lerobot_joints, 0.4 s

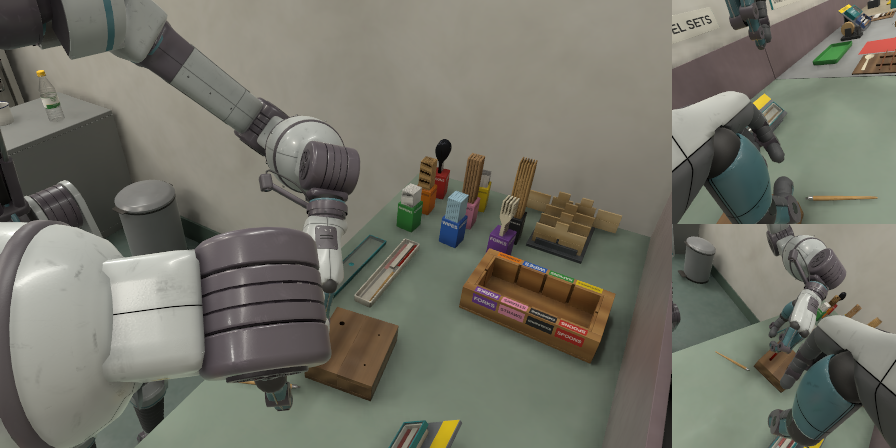R joints 95 21 -82 74 116 -82 -76, 703 55 260, 0 0 -100, -58 81 0, 16, tips 21 33 153, 23 84 155, 8 54 93. L joints 19 43 -11 120 64 -62 -3, 564 202 124, 0 -32 -95, -82 54 -18, 11, tips 24 -35 133, 26 -78 135, 8 -55 92. Torso joints 532. Camera 976 -158 706, -56 59 -58, 73 68 0
{"right_j1.pos": 95.1, "right_j2.pos": 21.2, "right_j3.pos": -81.6, "right_j4.pos": 73.8, "right_j5.pos": 115.7, "right_j6.pos": -82.1, "right_j7.pos": -75.8, "right_grip.pos": 13, "right_thumb_x.pos": 20.9, "right_thumb_y.pos": 32.8, "right_thumb_z.pos": 152.8, "right_index_x.pos": 22.6, "right_index_y.pos": 84.2, "right_index_z.pos": 154.6, "right_middle_x.pos": 8.5, "right_middle_y.pos": 54.0, "right_middle_z.pos": 92.8, "left_j1.pos": 18.8, "left_j2.pos": 43.1, "left_j3.pos": -10.6, "left_j4.pos": 119.5, "left_j5.pos": 64.4, "left_j6.pos": -61.5, "left_j7.pos": -2.8, "left_grip.pos": 9, "left_thumb_x.pos": 24.2, "left_thumb_y.pos": -35.2, "left_thumb_z.pos": 132.7, "left_index_x.pos": 26.2, "left_index_y.pos": -77.8, "left_index_z.pos": 134.9, "left_middle_x.pos": 8.2, "left_middle_y.pos": -54.7, "left_middle_z.pos": 92.2, "t1.pos": 532.4}

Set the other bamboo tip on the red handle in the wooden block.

{"right_j1.pos": 95.1, "right_j2.pos": 21.2, "right_j3.pos": -81.6, "right_j4.pos": 73.8, "right_j5.pos": 115.7, "right_j6.pos": -82.1, "right_j7.pos": -75.9, "right_grip.pos": 14, "right_thumb_x.pos": 20.9, "right_thumb_y.pos": 32.9, "right_thumb_z.pos": 152.8, "right_index_x.pos": 22.4, "right_index_y.pos": 84.5, "right_index_z.pos": 154.6, "right_middle_x.pos": 8.4, "right_middle_y.pos": 54.1, "right_middle_z.pos": 92.3, "left_j1.pos": 26.1, "left_j2.pos": 42.9, "left_j3.pos": -20.7, "left_j4.pos": 117.7, "left_j5.pos": 59.0, "left_j6.pos": -66.4, "left_j7.pos": -10.8, "left_grip.pos": 8, "left_thumb_x.pos": 24.2, "left_thumb_y.pos": -36.8, "left_thumb_z.pos": 133.7, "left_index_x.pos": 26.3, "left_index_y.pos": -79.4, "left_index_z.pos": 135.6, "left_middle_x.pos": 8.2, "left_middle_y.pos": -54.7, "left_middle_z.pos": 92.3, "t1.pos": 532.4}
